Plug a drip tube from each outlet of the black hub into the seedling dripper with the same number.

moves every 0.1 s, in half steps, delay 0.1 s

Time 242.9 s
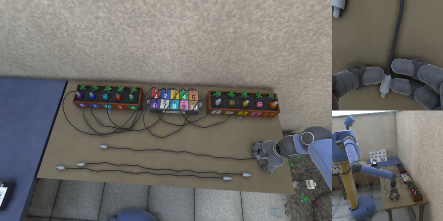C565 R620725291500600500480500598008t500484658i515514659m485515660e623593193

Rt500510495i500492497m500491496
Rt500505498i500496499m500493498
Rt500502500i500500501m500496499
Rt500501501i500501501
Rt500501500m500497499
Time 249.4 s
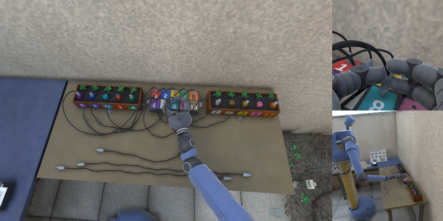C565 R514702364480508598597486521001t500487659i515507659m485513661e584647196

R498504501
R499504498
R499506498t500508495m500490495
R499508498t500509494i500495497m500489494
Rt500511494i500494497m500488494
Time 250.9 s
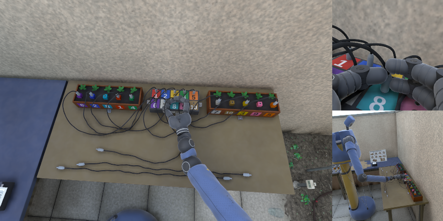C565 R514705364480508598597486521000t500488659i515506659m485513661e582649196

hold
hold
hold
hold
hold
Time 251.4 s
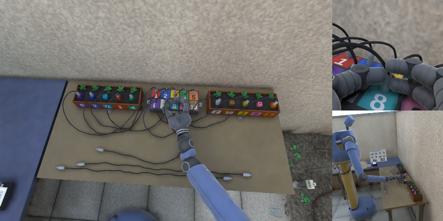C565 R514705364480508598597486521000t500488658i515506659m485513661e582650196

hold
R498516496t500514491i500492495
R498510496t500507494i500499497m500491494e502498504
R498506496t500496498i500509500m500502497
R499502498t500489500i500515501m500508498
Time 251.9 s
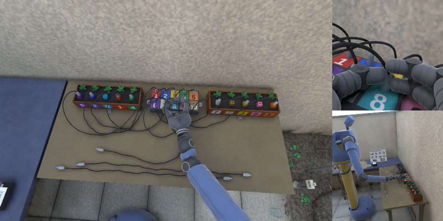C565 R514705364480508598597486521000t500488658i515506659m485514661e582649197

R498498496t500489501i500515502m500508499
R497492497t500490503m500508501
R497492497t500494502i500503501m500505501
R499492494t500496501
R502490479t500498500i500499500
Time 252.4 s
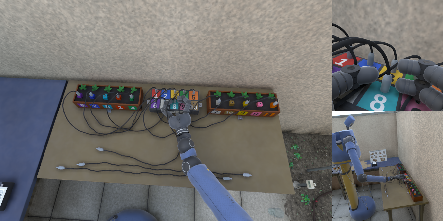C565 R514705364480508598597486521025t500475659i515523660m485523660e583649197

R507484462
R512468442t500502499
R512452429502496499500t500503499m500499500
R516440421503486492500m500498500
R517432420504474483500t500502500
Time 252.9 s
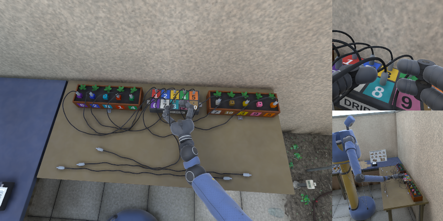C565 R517698352479508597597486522025t500475659i515522660m485524660e591643188

R518428427506464478500t500502500e589402454
R517426429508460474500m500499500e584394459
R494430433513452470500e576390484
R463438435518444466500e560396508
R435456446523440462500t500499500
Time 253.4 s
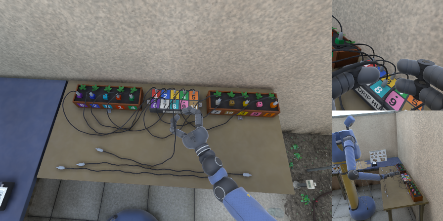C565 R519680332452510587579463549022t500477659i515522660m485522660e614617178

R419472459526440460500
R414486468529440461500
R416492473533440461500
R420496478534442463500
R424496481533446466500
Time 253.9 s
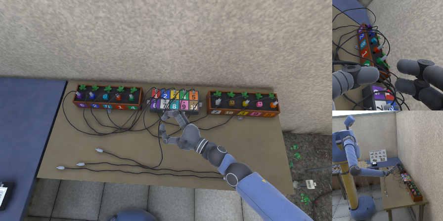C565 R498673320418517555527427563022t500477659i515522660m485522660e619604188

R426496485534448468500
R428496486536448467500e481482591
R429496488536448467500
R426496487537446466500
R426498487539446465500
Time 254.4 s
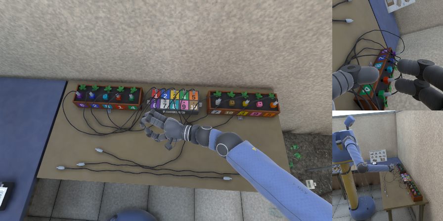C565 R478673314407531521477409535023t500477659i515522660m485522660e615601209

R425498487539446465500
R422498486541444464500
R419500485541444464500
R419500485539444465500
R419502485539444463500e419462625
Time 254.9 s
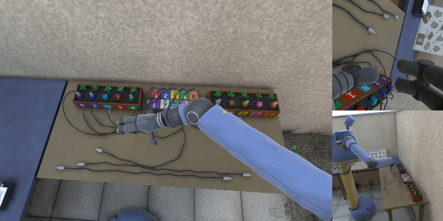C565 R458675310418557494445419480023t500477659i515522660m485522660e602597237

R417504484539444463500e408456628
R414508483538444462500e392460626
R414512479535446461500e377464622
R417518480531448462500e370468612
R422524482529452466500e363468602
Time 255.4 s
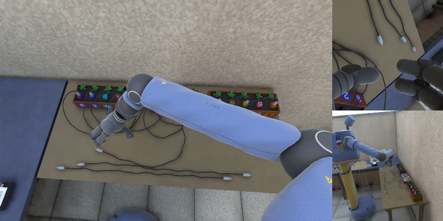C565 R437678305448584484448454428023t500476659i515522660m485522660e576587270

R427534484527456466500
R434544485525460467500
R444564487522462466500
R457582491521460464500
R468588492517468469500e358492540
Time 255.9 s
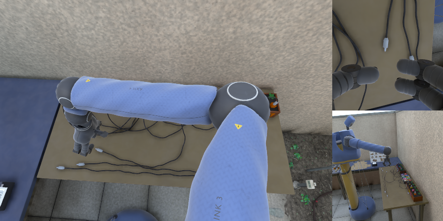C565 R420691301482598492475488404023t500477659i515522660m485522660e539582292

R479578496512478477500e387482530
R488550499508488488500e432492515
R495520498
R499500498502500499500
hold
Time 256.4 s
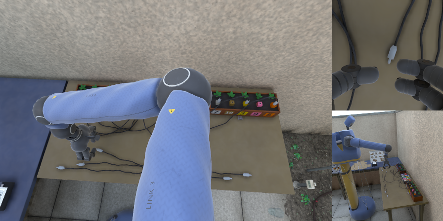C565 R415707301500600500492500400023t500477659i515522660m485522660e515581298

hold
hold
hold
R498502496
hold
hold
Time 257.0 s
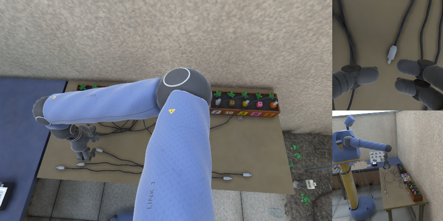C565 R416708301500600500492500400023t500477659i515522660m485522660e514581298

hold
R511518491500510500500
R524538485500520500500
R530552483500522500500
R527554486500520500500
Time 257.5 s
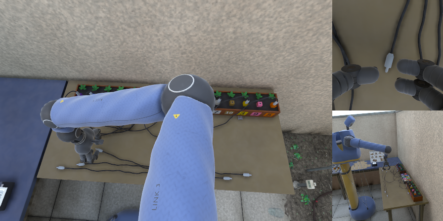C565 R419713299500600500483500402023t500477659i515522660m485522660e517585297

R515548489500512500500
R504536494502504499500
R500524496
R499516498
hold
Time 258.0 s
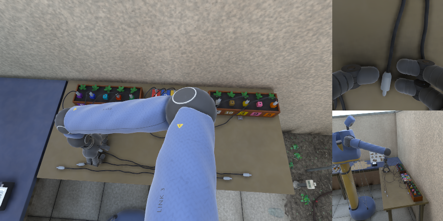C565 R422724297500600500475500403023t500477659i515522660m485522660e519593293

R497502499
hold
hold
Rt500504500i500496500m500496500
Rt500505500i500495500m500495500
Rt500505500i500495500m500495500
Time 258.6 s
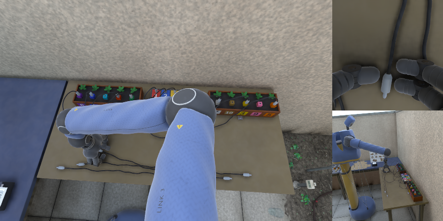C565 R422725297500600500475500403019t500478659i515520660m485520660e519594293

Rt500504500i500495500m500495500
Rt500503500i500496500
Rt500499500i500499500m500499500
Rt500503498i500497498m500497498
Rt500508495i500492496m500492496
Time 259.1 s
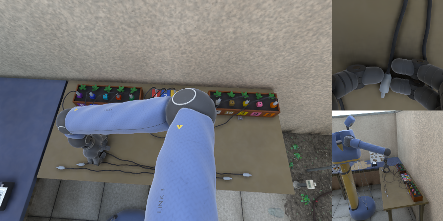C565 R422725297500600500475500403010t500482659i515514660m485515660e519594293

Rt500511494i500491496m500491496
Rt500507497i500494498m500493498
hold
Rt500504498i500498499m500494498
Rt500503499i500498500m500495498
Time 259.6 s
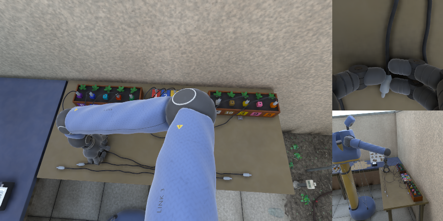C565 R422725297500600500475500403003t500486657i515510659m485513660e519594293

R499496498t500504499
R499486498t500508497i500495498m500491496
R497476499t500511494i500491495m500488494
R497462499t500511494
R497448499500502500500t500511493i500492495m500487493e509466511
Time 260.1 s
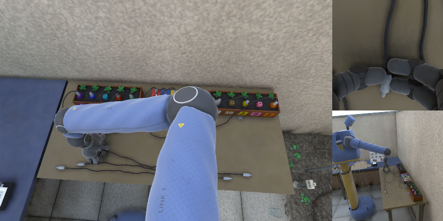C565 R422722297500600500475500403002t500487658i515508659m485513660e520592293

R500426500501510506500t500512493m500487494e532458508
R499412498499522513500i500492495m500486493e560464498
R501412497499538527500t500513492m500485493e600480478
R503420497499554538500i500491495
R504426498497562543500t500514491
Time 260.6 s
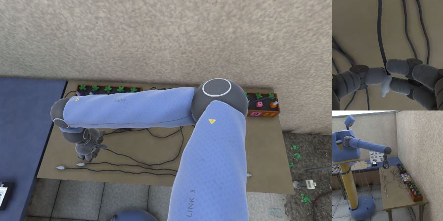C565 R422700297486599502455495411001t500487658i515507658m485513661e533584293

R501434497495562544500
R500440500493564544500
R501444502490564546500e619540413
R501450508488562547500e607540411
R502454514488562547500e595546408
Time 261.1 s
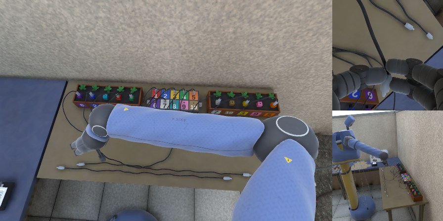C565 R422683298452587515420464452000t500487658i515507658m485513661e567591275

R500460520486562548500e583554405
R501466526485562550500e569558404
R500474535485560550500e556562408
R499482538485558550500e540568412
R499490538485556550500e525572417
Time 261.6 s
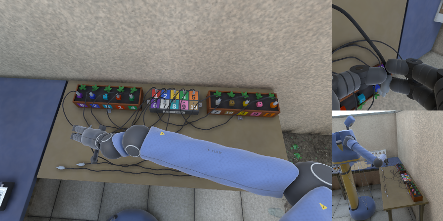C565 R422672306433565537432427504000t500487658i515506658m485513661e586604252

R500496539485554550500e511576421
R498500540486552552500e498580426
R498502540486552552500
R499504542484552553500
R497504543486552557500
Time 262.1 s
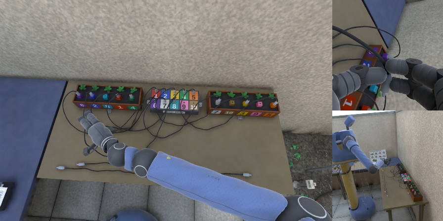C565 R422670319432541561483410541000t500487658i515506658m485513661e587623234

R497506543488550558500e443598440
R498506545489550559500e428600444
R498506549489550559500e411602447
R496508550490550561500e394604448
R495508553492550562500e379600453
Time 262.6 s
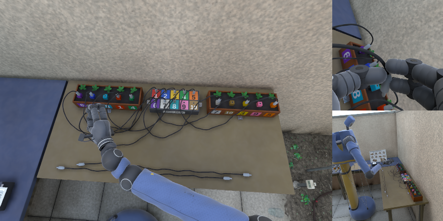C565 R422670333449518584550426545000t500487658i515506658m485513661e571647220

R494508557493548564500e364594459
R494510566498546564500e355584468
R496512570499544562500e350564487
R497520578501538552500e365540511
R498532586504528538500e384522525
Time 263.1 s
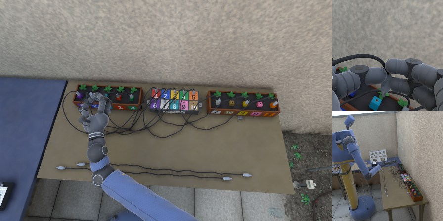C565 R423672352480501598594473519000t500487658i515506658m485513661e538669213

R499546568501518522500e419514520
R499556538e452508510
R498554516e475504502
R496542506
R498526501
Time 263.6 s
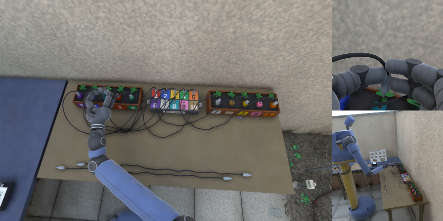C565 R423684365491498600599486509000t500487658i515506658m485513661e520672217

R499510498500500500500
hold
hold
hold
R501510497496500500500
R501516497494500501500
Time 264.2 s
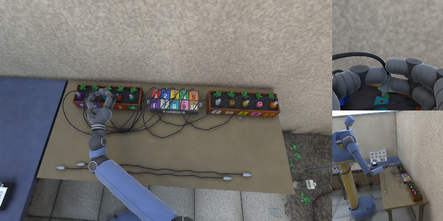C565 R423687365491498600599486509000t500487658i515506658m485513661e518672216

R500514500496500500500
R500512504
R500510504
R499508503
R500506500
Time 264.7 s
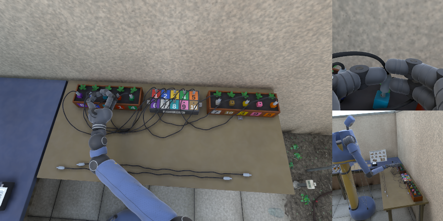C565 R423690366491501600599485509000t500487658i515506658m485513661e517673216

R501506497
R501510497
R501512497
hold
hold
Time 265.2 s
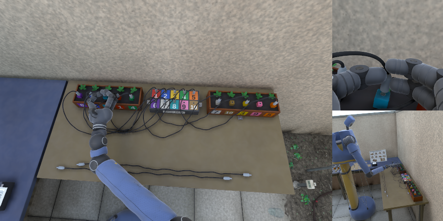C565 R423691366491501600599486509000t500487658i515506658m485513661e517673216

R501518497
R500526496e500500500
R500528496
R500532496
hold
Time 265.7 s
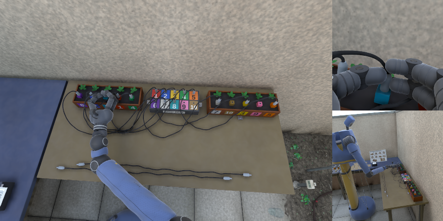C565 R423693366491501600599486509000t500487658i515506658m485513661e517673217

R501524497
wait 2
R501518497t500512493i500494496m500486493
R501512497t500503497i500503499m500495496
R501508497t500494500i500512502m500505499
R501504497t500490501i500514502m500508499
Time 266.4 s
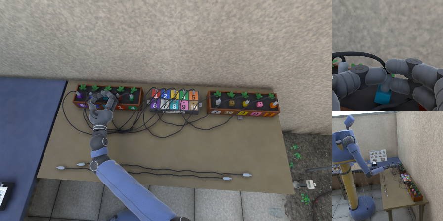C565 R423693366491501600599486509001t500487658i515507658m485514661e516673216

R501500497t500490501i500514502m500509500
R499494498i500507501m500508501
R498494496t500498500i500502500m500507501
R499492494m500506501
R502490479t500501500
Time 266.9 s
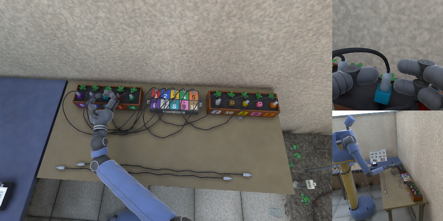C565 R423693366491501600599486509023t500476658i515522660m485520659e517673216

R504484459m500505501e522504481
R505474437e535506469
R506464423500496496500e546506456
R508460420501482482500m500498500e574502439
R508458424502466469500m500497500e601494427
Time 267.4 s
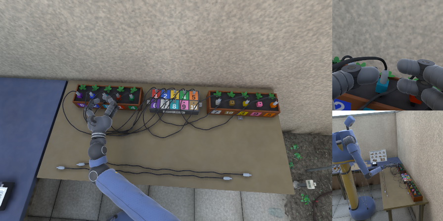C565 R425688354490502599598485510024t500477658i515522660m485525660e524674209

R510458434505458463500m500497500e613484433
R507458442508456459500t500500501m500498500e618466461
R503462446509452457500e632442503
R501468447513450455500e640420535
R496476445517448453500e630410552
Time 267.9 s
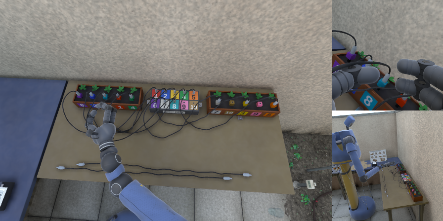C565 R426677336457507590577451541022t500477659i515522660m485522660e554668197

R487482447520446450500e612406560
R482488449521444449500e595404567
R480492450524444450500e575406572
R479496452527444451500t500499499e559412575
R480498454527444453500e543416577
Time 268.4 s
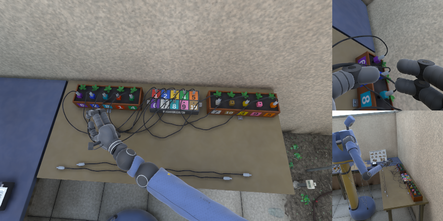C565 R422673321427520565523418552022t500477659i515522660m485522660e580645212

R478498455528444455500e529422581
R477498458530444454500e516426585
R476500460531444456500t500501500e501430587
R474500461532442458500e490432592
R474502461532442458500
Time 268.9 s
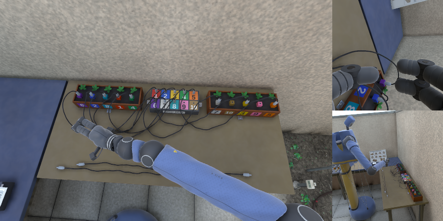C565 R416673308415540534466409522023t500476658i515522660m485522660e587626232

R474500461532442458500
R473500459532442460500
R472504460532442460500
R470506461531440460500e430436605
R470510461531440460500e416434607
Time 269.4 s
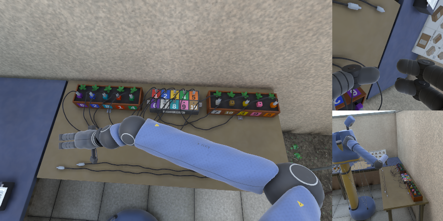C565 R409675297424564508437429469022t500477658i515522660m485522660e577611256

R470514461531440460500e404438604
R470518461529438461500e391442600
R469524464527438462500e376442596
R468534468527438462500
R471544473526438460500
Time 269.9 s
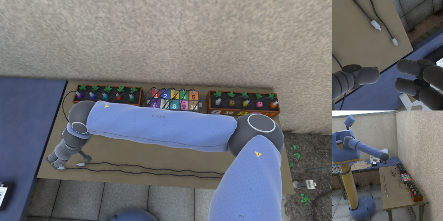C565 R402681285450586494451466420022t500477658i515522660m485522660e552596281

R474552481524438459500
R475560489522440460500
R477568493520440461500
R481570495515448465500e344462532
R482570499512460473500e359456523
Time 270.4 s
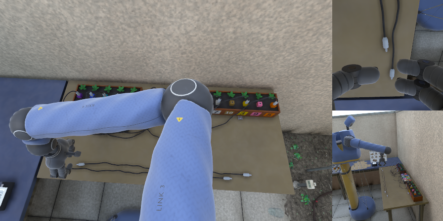C565 R397697281486599495498495400022t500477658i515522660m485522660e512588296

R487548501508476483500e408474510
R496520500
hold
R499498498502500499500
R497498499
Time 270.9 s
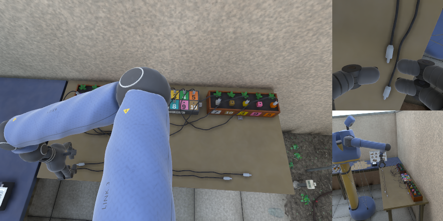C565 R395708281500600499517499402022t500477658i515522660m485522660e493582299

hold
R508510499497500499500
R522530499490502498500
R530546500486502498500
R533554501488500497500
